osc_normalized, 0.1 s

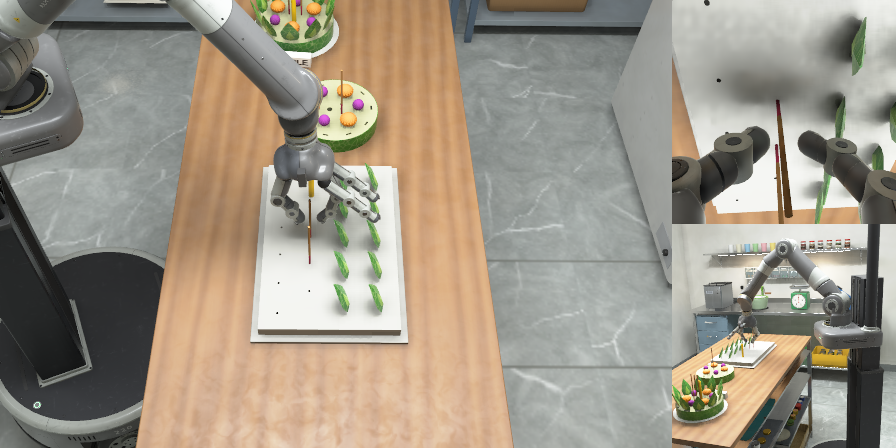R 518 -377 107, 0 -20 -98, 91 -40 9, 22, tips 0 -24 176, 30 125 157, 0 21 178, -30 125 157. Base. Camera 183 -1234 1293, 25 55 -80, 92 -40 1

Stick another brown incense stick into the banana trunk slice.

[-0.002, -0.002, -0.004, 0.000, 0.000, 0.000, 0.71, 0.000, 0.000, 0.000, 0.000, 0.000, 0.000, 0.000, 0.000, 0.000, 0.000, 0.000, 0.000, 0.000, 0.000, 0.000]
